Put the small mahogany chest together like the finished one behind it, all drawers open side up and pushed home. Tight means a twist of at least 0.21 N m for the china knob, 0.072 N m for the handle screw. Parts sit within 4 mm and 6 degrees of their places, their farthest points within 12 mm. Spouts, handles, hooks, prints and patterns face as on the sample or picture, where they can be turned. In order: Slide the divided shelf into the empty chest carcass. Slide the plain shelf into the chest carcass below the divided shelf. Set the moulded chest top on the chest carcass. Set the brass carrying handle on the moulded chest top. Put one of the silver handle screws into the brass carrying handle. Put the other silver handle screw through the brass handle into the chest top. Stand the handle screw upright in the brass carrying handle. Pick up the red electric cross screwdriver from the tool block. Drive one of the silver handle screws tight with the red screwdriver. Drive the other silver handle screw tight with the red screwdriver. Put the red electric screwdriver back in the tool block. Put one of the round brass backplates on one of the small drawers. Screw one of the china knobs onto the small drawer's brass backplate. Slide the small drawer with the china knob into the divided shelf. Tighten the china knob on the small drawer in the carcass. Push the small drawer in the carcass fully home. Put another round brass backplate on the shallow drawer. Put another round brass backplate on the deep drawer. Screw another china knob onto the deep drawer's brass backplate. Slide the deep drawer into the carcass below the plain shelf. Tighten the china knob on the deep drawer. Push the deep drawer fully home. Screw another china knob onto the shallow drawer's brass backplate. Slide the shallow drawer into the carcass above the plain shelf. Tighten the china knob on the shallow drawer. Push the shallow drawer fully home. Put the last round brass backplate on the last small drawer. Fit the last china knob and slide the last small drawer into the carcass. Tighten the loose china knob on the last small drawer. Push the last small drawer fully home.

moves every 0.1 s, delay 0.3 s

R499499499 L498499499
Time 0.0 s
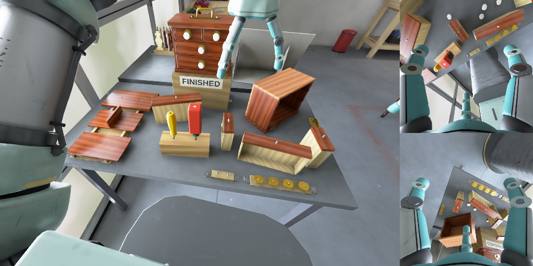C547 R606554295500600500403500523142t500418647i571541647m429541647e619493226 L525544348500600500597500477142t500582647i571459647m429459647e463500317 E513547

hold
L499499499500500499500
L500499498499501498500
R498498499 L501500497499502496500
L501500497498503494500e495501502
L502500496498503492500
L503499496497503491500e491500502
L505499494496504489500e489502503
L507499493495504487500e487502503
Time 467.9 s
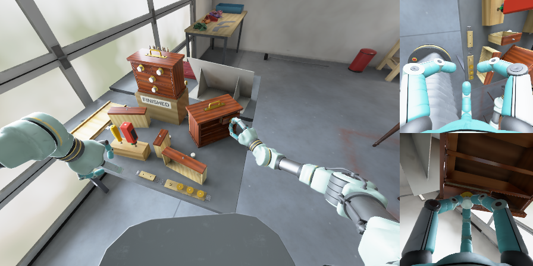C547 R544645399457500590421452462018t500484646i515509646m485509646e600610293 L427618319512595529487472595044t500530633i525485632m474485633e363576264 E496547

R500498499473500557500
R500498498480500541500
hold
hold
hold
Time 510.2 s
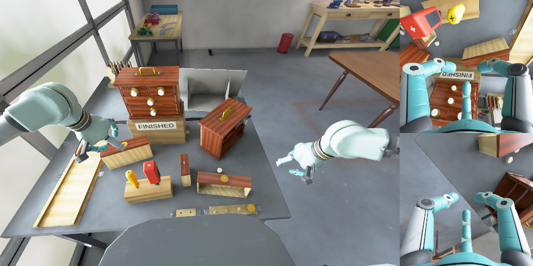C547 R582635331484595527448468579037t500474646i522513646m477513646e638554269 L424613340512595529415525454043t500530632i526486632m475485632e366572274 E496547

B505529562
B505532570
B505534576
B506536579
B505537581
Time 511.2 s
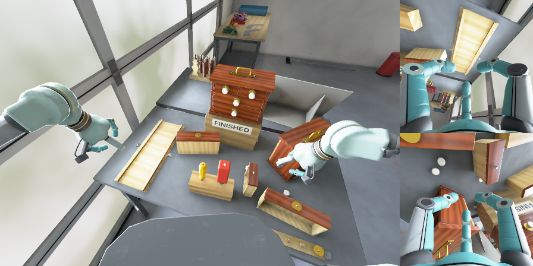C547 R582635331484595527448468579037t500474646i522513646m477513646e639554268 L424613339512595529415525454043t500530632i526486632m475485632e367572275 E496547

B503517537
B502511524
B501505511
hold
hold
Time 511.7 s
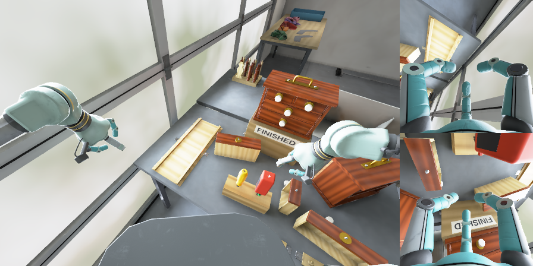C547 R583635331484595527447469579037t500474646i522513646m477513646e639554269 L425614339513595529415525454043t500530632i526486632m475485632e367572274 E496547

hold
hold
hold
hold
hold
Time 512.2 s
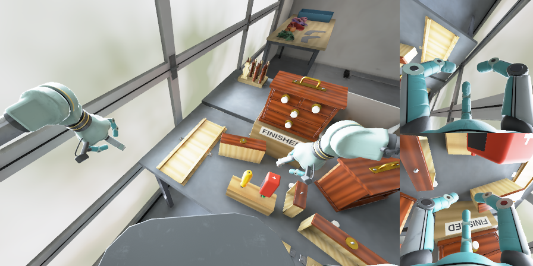C547 R582635331484595527448468579037t500474646i522513646m477513646e638554268 L424613340512595529415525454043t500530632i526486632m475485632e366572275 E496547

hold
hold
R488499506500493498500
R475498513500484495500
R465493521500471491500
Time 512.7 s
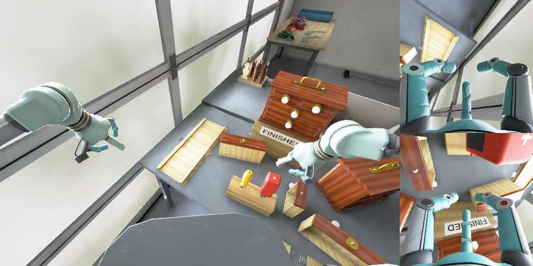C547 R582635331484595527448468579037t500474646i522513646m477513646e639554268 L424613340512595529415525454043t500530632i526486632m475485632e367572275 E496547

R465487525501460489500
R473480524501453488500
R483477521500450488500
R495477515500449488500
R504479512500449490500e488486515
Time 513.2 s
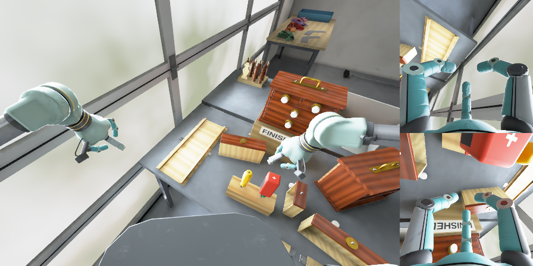C547 R571632339485597521417476550037t500474646i522513646m477513646e631550284 L424614340512595529415525454043t500530632i526486632m475485632e367572275 E496547

R512484508500448491500e493491508
R517488506499448492500e496496505
R522496503499448493500
R527503500498448494500
R534516495498448495500
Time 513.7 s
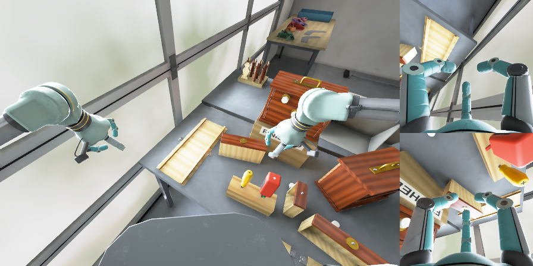C547 R572625344488599511401489488037t500474646i522513646m477513646e627545290 L424613340512595529415525454043t500530632i526486632m475485632e367572275 E496547

R539528491498448496500
R542543486498452498500
R543554483498457499500
R541562481498465499500e505527492
R538565481498471499500
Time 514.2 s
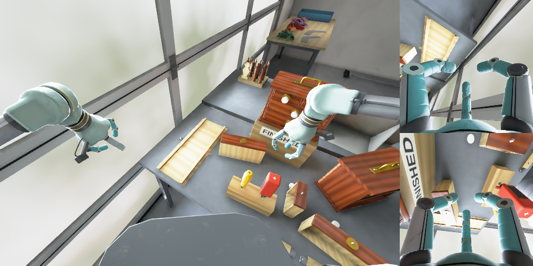C547 R584630343491600500436494424037t500474646i522513646m477513646e630552287 L424613340512595529415525454043t500530632i526486632m475485632e367572275 E496547

R533565481499477500500
R529563481499482500500
R523553484500487500500
R518542487500491500500
R510524492
